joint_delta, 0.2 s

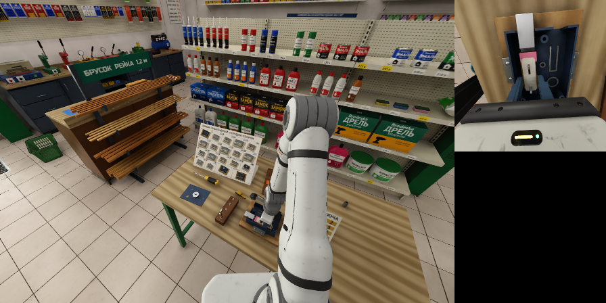R joints 8 38 138 -5 4 -62, 399 -52 53, 0 -1 -100, 85 -53 0, 31. Torso joints 602. Base. Camera 9 148 824, 77 -2 -64, -3 -100 0

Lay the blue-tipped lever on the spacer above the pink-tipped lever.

R502470506516524482497 B500500500
